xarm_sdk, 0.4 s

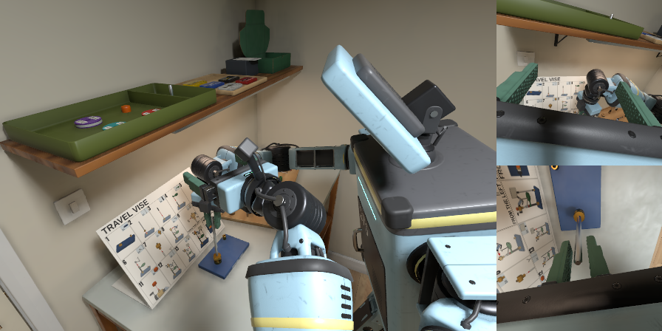R 544 -105 196, 1 0 -100, -98 22 -1, 22. L 449 104 527, 73 -68 -7, -68 -74 1, 110. Base. Camera 310 551 782, 14 -87 -48, -99 -15 -4
right.set_servo_cartesian([543.8, -104.8, 196.5, -179.6, -0.2, -102.6])
right.set_gripper_position(169)
left.set_servo_cartesian([449.3, 104.5, 526.9, 173.7, -86.0, -36.3])
left.set_gripper_position(850)
base.move(0.0, 0.0, 0.0)

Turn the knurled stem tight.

right.set_servo_cartesian([544.3, -105.0, 193.5, -179.8, -0.1, -93.3])
left.set_servo_cartesian([450.1, 104.7, 526.1, 173.0, -85.9, -35.6])
base.move(-0.1, 0.1, 0.0)
